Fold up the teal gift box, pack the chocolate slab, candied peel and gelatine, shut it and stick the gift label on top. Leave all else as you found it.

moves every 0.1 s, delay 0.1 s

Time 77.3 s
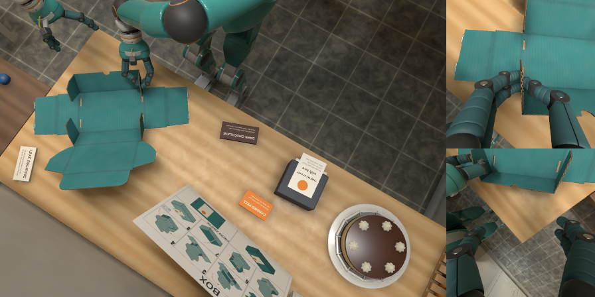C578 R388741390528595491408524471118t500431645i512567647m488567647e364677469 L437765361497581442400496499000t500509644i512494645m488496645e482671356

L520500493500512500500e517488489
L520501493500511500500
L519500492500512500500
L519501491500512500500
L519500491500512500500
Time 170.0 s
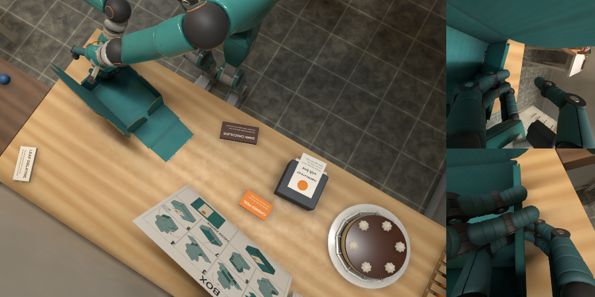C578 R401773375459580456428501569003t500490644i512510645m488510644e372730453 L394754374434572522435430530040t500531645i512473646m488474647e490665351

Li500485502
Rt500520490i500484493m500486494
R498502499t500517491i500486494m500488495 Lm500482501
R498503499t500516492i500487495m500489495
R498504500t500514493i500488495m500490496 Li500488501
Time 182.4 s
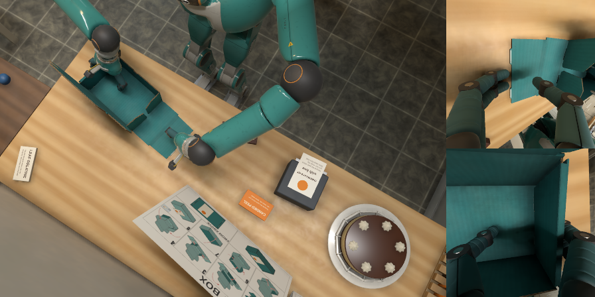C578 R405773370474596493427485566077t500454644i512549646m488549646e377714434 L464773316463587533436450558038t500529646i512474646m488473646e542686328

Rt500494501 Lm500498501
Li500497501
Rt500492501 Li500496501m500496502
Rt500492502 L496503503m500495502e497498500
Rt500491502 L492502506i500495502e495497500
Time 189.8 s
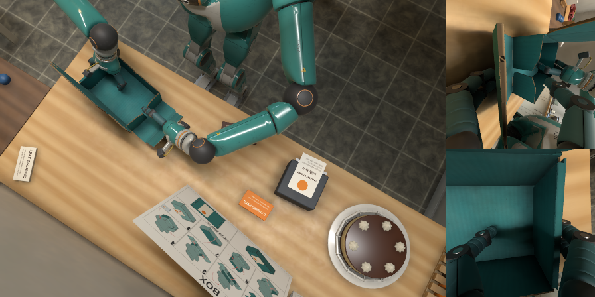C578 R404773370475596492427486566080t500451645i512549646m488549646e376715435 L446765332434553554461415536082t500550646i512451647m488450647e551727334

L489477509501495505500t500507500i500494500m500494500
L488480510502496505500t500504500
L487485510502497505500t500506500i500494500m500494500
L487490509502497504500i500494500
L490494507504498505500m500497500
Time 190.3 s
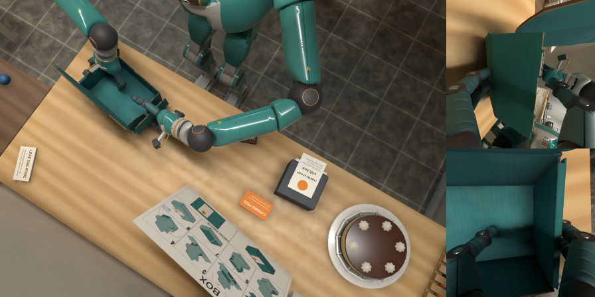C578 R404773370475596492427486566080t500452645i512549646m488549646e376715435 L440754337426546549466411531100t500558646i512441647m488440646e553726334

L493497505507500508500t500496500i500499500m500501501
Rt500486500 L497501501510500511500t500491500i500505500m500506501
L500504498511500512500t500490500i500507500m500508501
L501506497507500509500t500493500i500506501m500507501
L500507498503500504500t500495500i500504501m500506501
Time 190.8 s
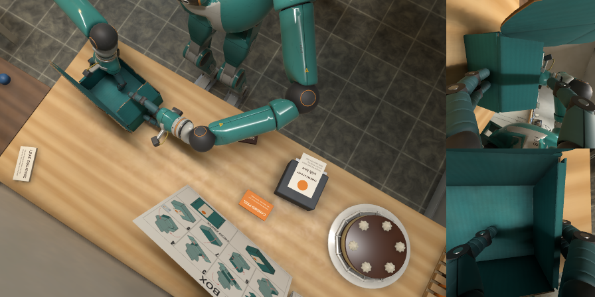C578 R404773370475596492427486566080t500452645i512549646m488549646e376715435 L439753339420526554480403517091t500551646i512444647m488442647e553736338

L500507499t500496500i500503501m500505501
L499508500501499501500
L499509501t500495500i500505500m500505501
Rt500485500 L499509501t500497500i500503500
L498509502500499499500t500493500i500507500m500507501
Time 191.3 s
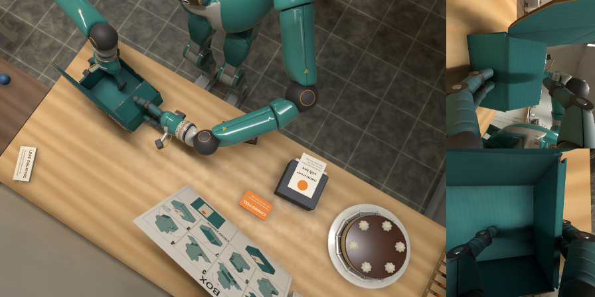C578 R404773370475596492427486566080t500452645i512549646m488549646e376715435 L440756338419524553482403516080t500545646i512449648m488448647e554738339

L497508503498499498500t500492499i500507500m500507500
L495507505494499493500t500492499i500507500m500506500
L493505506490499489500t500492499i500508499m500507499
L492504507488499487500t500491499i500510499m500510500
L492505507488498486500t500492499i500510499m500510500
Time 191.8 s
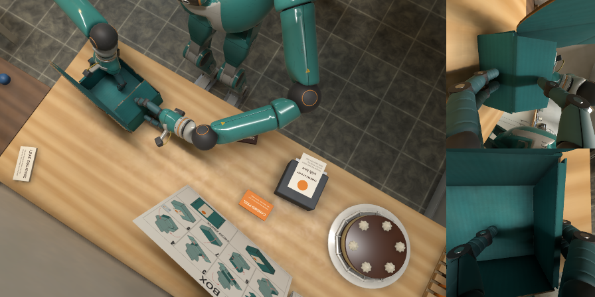C578 R404773370475596492426486566080t500452646i512549646m488549646e376715435 L439759340421540547470409528060t500535645i512458647m488457646e555730335

L492507507487497487500t500497500m500509500
L492509508486496488500t500501500m500507500
Rt500484499 L492511508486495489500t500504501i500500499m500504501
L492511508487495491500t500506501i500497500m500501501
L494508506492496495500t500508501i500495500m500500501
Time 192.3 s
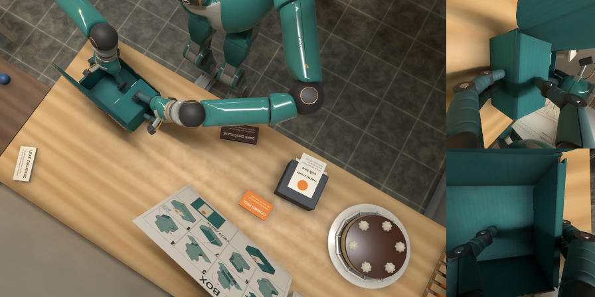C578 R404773370475596492427486566080t500452646i512549646m488549646e376715435 L437762342431567527449428547052t500533645i512466646m488461646e550714330

hold
Lt500505500
hold
Lm500504500
hold
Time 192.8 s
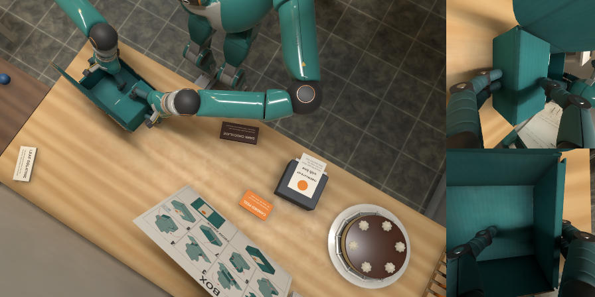C578 R404773370475596492427486566080t500452646i512549646m488549646e376715435 L436763343432570522446432549064t500541645i512462646m488458646e550713329

L497503501499500499500m500502500
L497506502494499496500t500494500i500505500m500505500
L497509503489497493500
L498511503486496491500t500494500
L498511502486496491500
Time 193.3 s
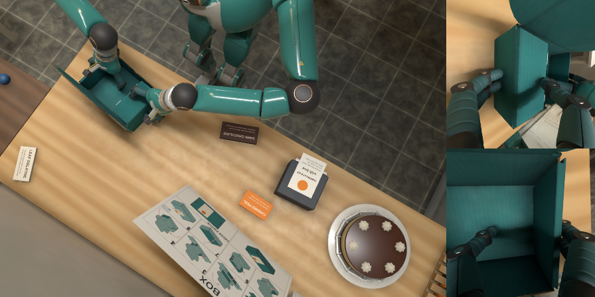C578 R404773370475596492427486566080t500451646i512549646m488549646e376715435 L436765343437577511440442555058t500538645i512465646m488460646e545710329

L499510501486496493500t500495500i500504500m500507500
L501508499486496494500i500505500
L501507499487497494500t500495500m500506500
Rt500485498 L501507499487498494500t500495500i500505500m500505500
L502506498487498494500t500495499m500505500
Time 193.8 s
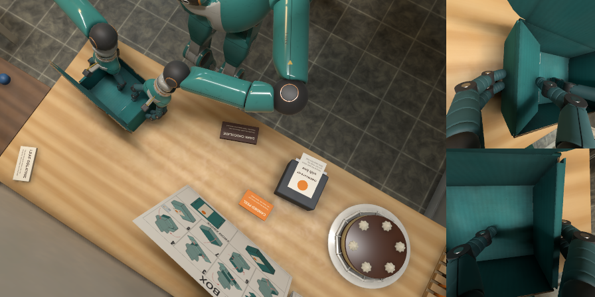C578 R404773370475596492427486566081t500451646i512549646m488549646e376715435 L436768343446583487431465563047t500533645i512470646m488466646e537710328

L502506498488498494500t500495499i500504499
Rt500486499 L502505497489498494500t500495499i500504499m500504499
Rt500486500 L502504498490499494500m500503500
L503504498491499495500t500496500i500503500m500503500
L503505498492499497500t500495499
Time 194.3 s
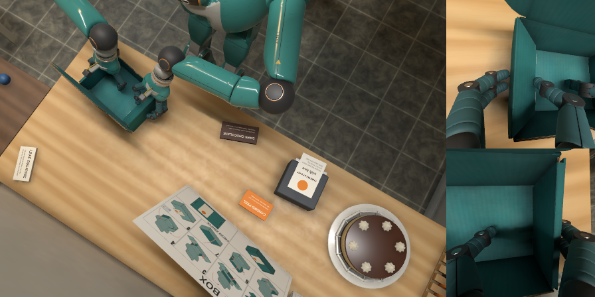C578 R404773370475596492427486566081t500451644i512549646m488549646e376715435 L438770343455583468427486567038t500529645i512475645m488472646e530710329

Rt500487500 L503505498493499498500i500502500m500502500
L502504498494500498500t500495499i500503500m500503500
Rt500487500 L502504498495500498500t500494499i500503500
L502504498496500498500t500493499i500503500m500503500
L502504498t500492498i500504499m500504499
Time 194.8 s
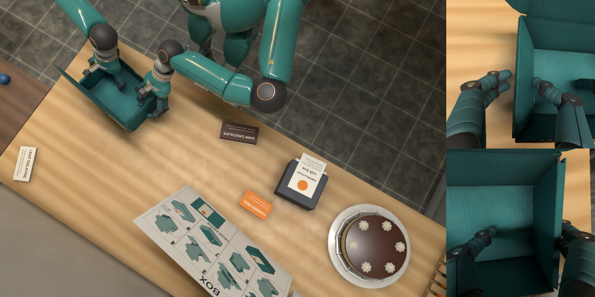C578 R404773370475596492427486566081t500451645i512549646m488549646e376715435 L439771342458580457426497567032t500526645i512478646m488475646e527711330

Lt500491498i500504499m500504499
Rt500487501 Lt500490498i500505499m500505499
Rt500488501 Lt500490498i500504499m500504499
L501503498t500489497i500505499m500505499
Rt500489500 Lt500488497i500506499m500505499
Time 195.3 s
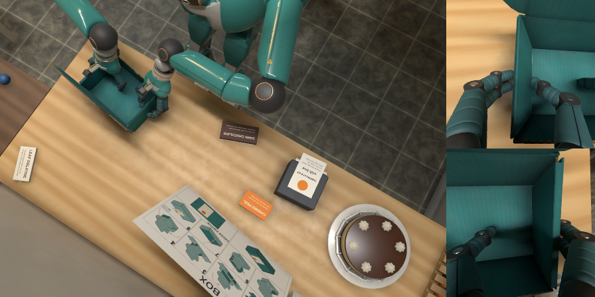C578 R404773370475596492426486566082t500450646i512549646m488549646e376715435 L439771342458580456426498567024t500523645i512482645m488481645e526711330

Lt500488496i500507498m500505499
Lt500487496i500508498m500505499
Rt500489500 Lt500486496i500509498m500506499
Rt500490500 Lt500485495
Lt500484494i500510497m500507498
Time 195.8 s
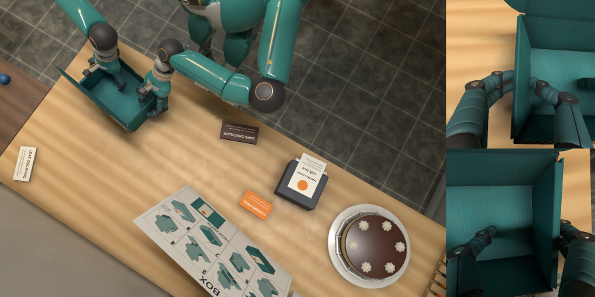C578 R404773370475596492426486566082t500450646i512549646m488549646e376715435 L439772342458580456426498567020t500521645i512484645m488483645e526711330

Lt500483493i500511496m500508497
Lt500488496i500508498m500506499
Lt500497499i500502500m500501500
Rt500490499 Lt500495499
Lt500482493i500511497m500510497
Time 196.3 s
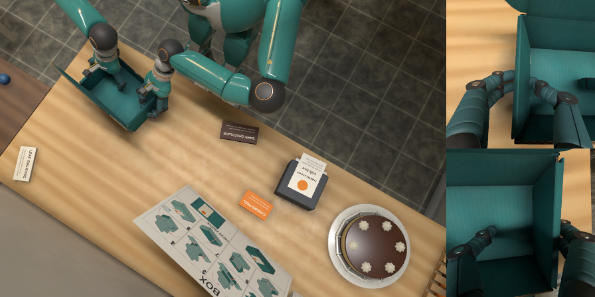C578 R404773370475596492426486566081t500450646i512549646m488549646e376715435 L439772342459580456426498567020t500521645i512484645m488484645e527711330

Rt500491499 Lt500470485i500520491m500519492
Rt500491500 Lt500468483i500522490m500521491
Lt500469483i500523490m500522491
Lt500472484
hold
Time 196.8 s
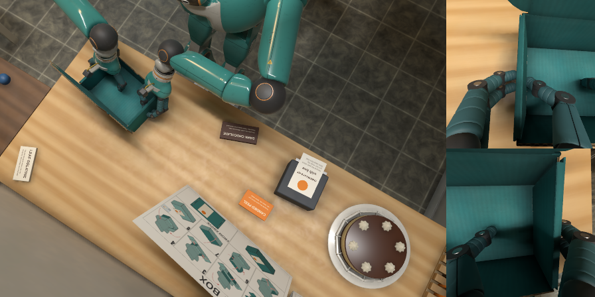C578 R404773370475596492426486566081t500451645i512549646m488549646e376715435 L440772342459580456426499567010t500515644i512488644m488488644e527711330

hold
R498506501
R497497500t500491501
R497478499
R499459499t500503500i500495500m500495500e499473493
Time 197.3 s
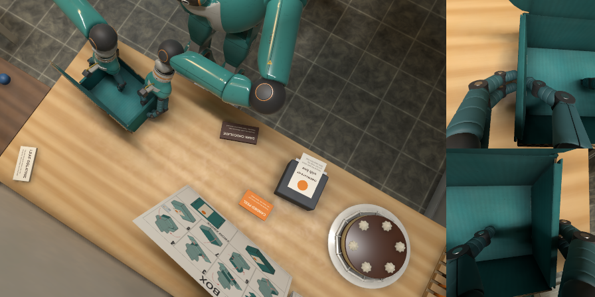C578 R404771370474596495427484566088t500444646i512549646m488549646e376712433 L440772342459580456426499567009t500515644i512489644m488489644e526711330

R503456498499501499500t500516500i500488500m500487500e498470496 Lt500475486i500517492m500515493
R506465494497502496500t500516500i500488500e499474498 Lt500480490i500513495m500511496
R509478487494503492500t500512499i500498500m500493500e498481501 Lt500477488i500515493m500513494
R514490482490504488500t500506500i500503500m500502500e498494503 Lt500480490i500515493m500511495
R518497480489504486500t500504500 Lt500479489i500520491m500516493
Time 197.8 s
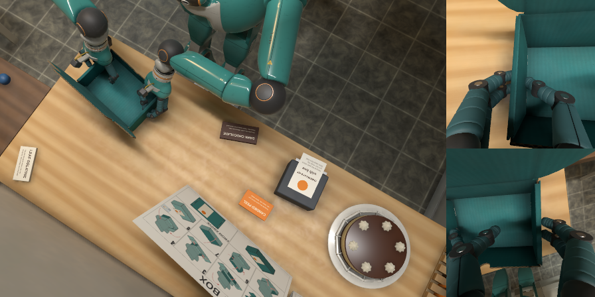C578 R406752366480597488429494570068t500459645i512544647m488545647e374700433 L440772341459580456425499567009t500513643i512486645m488488644e527711330

R519497478488504486500t500504500i500499500m500499500 Lt500478488i500524489m500520491
R520498477487504485500t500505500i500498501m500498501 Lt500478487i500527487m500523489
R523499476487504484500t500505500i500496501m500494502 Lt500478486i500525489m500522490
R525500475486504484500t500503500i500489503
R527500473486504483500t500512497i500472505m500470507
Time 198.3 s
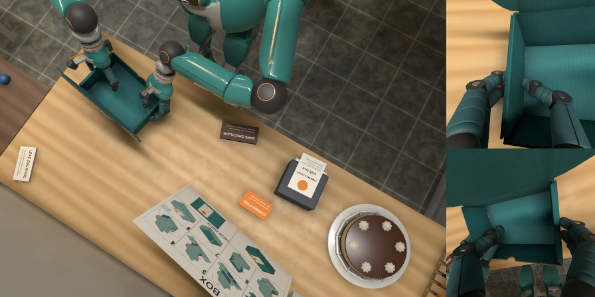C578 R413749356499595470437522574096t500465646i512576641m488580639e374704435 L441772339461580454424500565008t500507641i512481646m488483646e528711330

R528500472485504482500t500523493i500456507m500453510 Lt500483490i500529488
R531501470483504481500t500530488i500445507m500442510 Lt500487492i500532487m500529488
R535503468482504480500t500521492i500445508 Lt500491495
R500501498501500500500t500507497i500451510m500443511 L500501498500500500500t500495497i500540485m500536486
Rt500487507i500461509m500449513 Lt500498499i500543484m500540485
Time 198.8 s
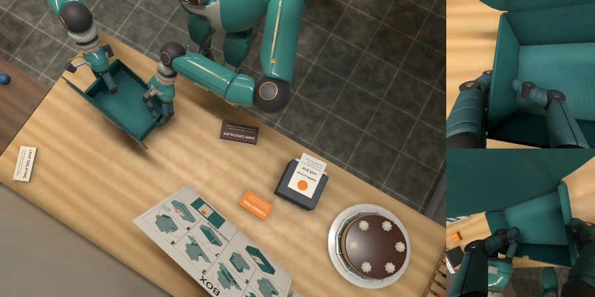C578 R416745349510590458446540574071t500495635i512579639m488586637e374705435 L444772337464580452423503563008t500493634i512467649m488470649e530710329

Rt500462511i500482504m500476506 Lm500535486
Rt500453508i500501501m500493503
Rt500460503
Rm500485504
R505504497i500489502m500479505 Lt500493495
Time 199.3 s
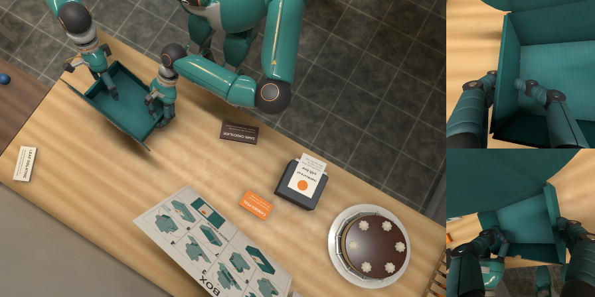C578 R414745351505593462443533575107t500447646i512567645m488575642e374705435 L445772335465579451422504562004t500498637i512475648m488478648e530710329

R500504503i500486503m500474506 Lt500493495
R496505508i500484503m500471506
R493505510i500484503m500469505 Li500533486
R492503511i500487502m500470504 Li500531487m500527488
R491503511i500490502m500473503 Lt500490494
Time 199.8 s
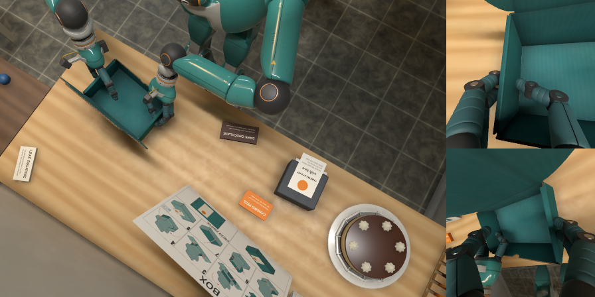C578 R410746355506592461444535575101t500441645i512556647m488562646e370706442 L444772336464579451422503563003t500500637i512479648m488481647e529710329

R490503512i500496501m500477502
R490503512i500505500m500483501
R489503513i500508499m500490500 Li500528488m500523489
R488502513m500497500
R489502512i500504499m500507500 Lt500487492i500526488
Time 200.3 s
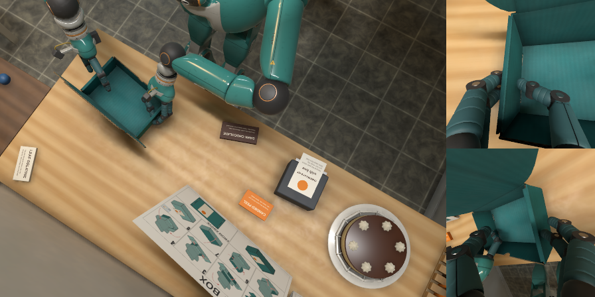C578 R405746362507591460444537574090t500441646i512555648m488540648e366706451 L443772337463579452423502563001t500501637i512482648m488484647e529710329

R493502507m500515499 Lt500490494i500521490m500520491
Rm500516499 Lt500491496i500520491m500518492
Lt500494497i500518492m500516493
R500501500500500500500m500506499 Lt500495498i500516493m500514494
R500497500t500510500i500496500m500496500 Lt500494498i500518492m500516493
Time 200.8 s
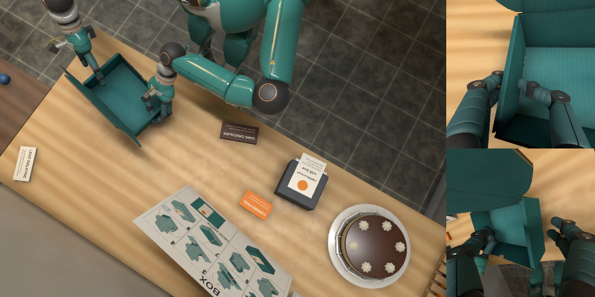C578 R403746364508591460444538574098t500441646i512558647m488556647e366706454 L443772337463579452423502564002t500502637i512482648m488484647e529710329

R499479501t500515500i500489500m500489500 L499501501498500497500t500495499i500515494m500514494
R500464500498500498500t500512500i500489500m500489500 L498501502496500495500t500497500i500513495m500512495
R505472494494502494500i500489500m500489500 L498501502497500496500t500498500i500510496m500510496
R512488487490503489500t500502500i500489500m500489500 Lt500499500i500508497m500508497
R517496484489503487500t500502500i500488500m500488500 Lt500501501i500506498m500506498
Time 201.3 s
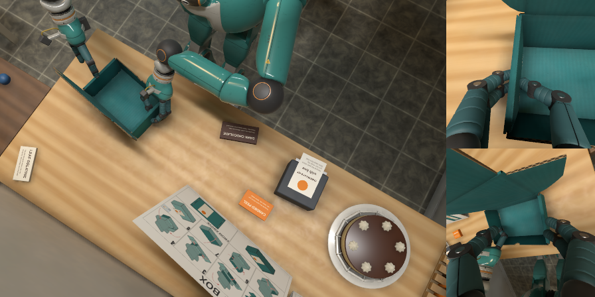C578 R404735363512588454448545572074t500454646i512546647m488544647e365703454 L443772338467579449423509564004t500505639i512483647m488484647e525710330

R518498483488503487500t500505500i500488500m500489500 Lt500501501i500504498m500504498
R517498482488503487500t500507500i500495500m500495500 L500501500t500497500i500507498m500507498
R515498484489503488500t500511500i500495500m500496500 Lt500498500i500505499m500505499
R509498490493502492500t500503499i500497499m500497499 Lt500498500
Rt500505499i500493499m500493499 Lt500499500i500504499m500504499
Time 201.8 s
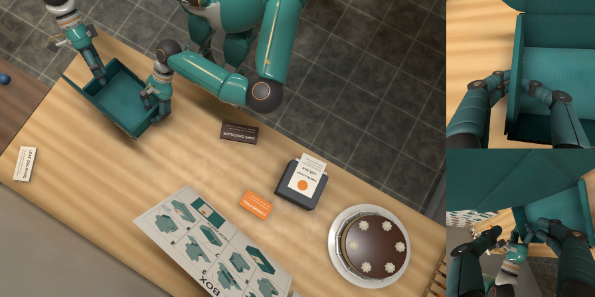C578 R413733353527572436465570563053t500463646i512534647m488533647e366712455 L443772338467579449423509564006t500507641i512484647m488484647e525710330

Rt500501500i500499500m500499500 Lt500498499i500505499
Rt500506500i500497500m500497500 Lt500499500i500504499
Rt500502500i500502500m500503500 Lt500498500i500505499m500505499
Rt500501500 Lt500497499
R500500501i500502500 Lt500495498i500506499m500506499
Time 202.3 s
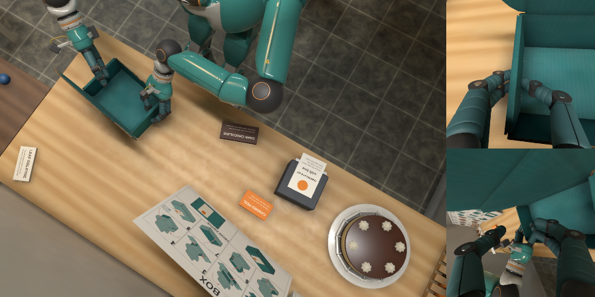C578 R413733353528571435466571562047t500467645i512531646m488531646e366712455 L443772338467579449423509564007t500508642i512484648m488484647e525710330

R501500502 Lt500494497i500506498m500506498
hold
R500500500 Lt500493497i500507498m500507498
hold
hold
